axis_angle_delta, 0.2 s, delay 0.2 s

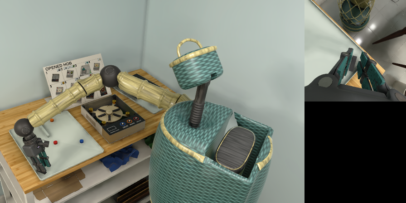R 694 228 55, -34 -5 -94, -14 99 0, 24. Base. Camera -215 926 1233, 37 -74 -57, -86 -50 10

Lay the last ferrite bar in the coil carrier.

position: -0.1 0.0 -2.3; rotation: -0.22 -0.66 -0.72 0.7
base: 0.0 0.0 0.0
